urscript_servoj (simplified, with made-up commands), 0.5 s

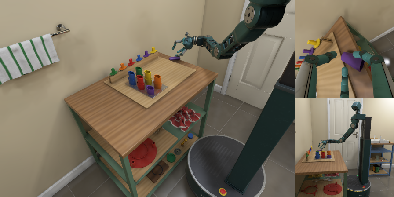R joints 41 36 53 88 -65 88, 646 -236 69, 68 29 -67, -61 -28 -74, 50, tips 0 -33 152, 30 17 153, -29 17 152. Torso joints 618. Base. Camera -109 806 679, 56 -52 -65, -71 -70 -6
servoj([0.7214, 0.6218, 0.9177, 1.5381, -1.1357, 1.5405])
rq_move(168)
set_thumb([0.000, -0.033, 0.152])
set_index([0.030, 0.017, 0.153])
set_middle([-0.029, 0.017, 0.152])
set_torso([0.618])
set_base([0.000, 0.000, 0.0000])

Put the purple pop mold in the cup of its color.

servoj([0.7198, 0.6570, 0.7472, 1.5943, -1.1328, 1.3892])
rq_move(116)
set_thumb([0.000, -0.048, 0.152])
set_index([0.042, 0.024, 0.153])
set_middle([-0.042, 0.024, 0.153])
set_base([0.000, 0.000, -0.0001])
